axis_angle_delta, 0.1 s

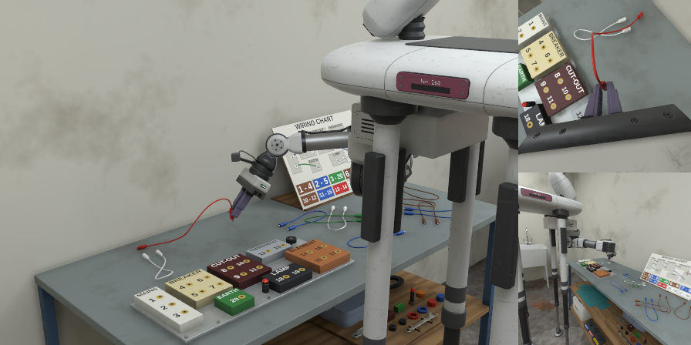R 713 20 136, 22 56 -80, 94 -34 2, 10. Base. Camera -571 1093 772, 71 -64 -30, -68 -74 -2

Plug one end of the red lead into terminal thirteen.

position: -4.6 -4.7 -1.4; rotation: 0.93 -0.24 0.28 3.4; gripper: 0.0
base: 0.0 0.0 0.0
